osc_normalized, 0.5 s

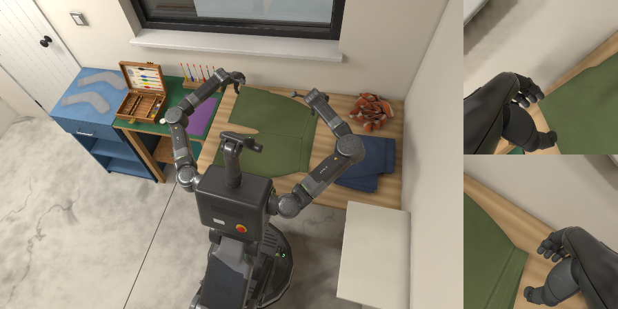R 676 -206 103, 2 -1 -100, 100 -9 2, 57, tips 15 10 125, 21 82 125, 4 82 125, -12 82 122, -28 84 110. L 732 223 104, 8 -4 -100, -99 8 -9, 57, tips 15 -12 124, 21 -82 125, 4 -85 125, -12 -83 122, -28 -85 109. Base. Camera -421 -360 1401, 46 31 -83, 34 -93 -15

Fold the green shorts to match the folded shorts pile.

[0.121, 0.077, -0.111, 0.021, 0.025, 0.195, -0.01, -0.006, 0.015, 0.000, 0.000, -0.009, 0.000, 0.000, -0.013, 0.000, 0.000, 0.000, 0.000, 0.000, 0.000, 0.000, 0.188, 0.051, -0.121, 0.045, 0.121, 0.110, -0.04, 0.000, -0.006, -0.002, 0.000, 0.014, 0.000, 0.000, 0.031, 0.000, 0.000, 0.009, 0.000, 0.000, 0.000, 0.000, 0.000, 0.000, 0.000]
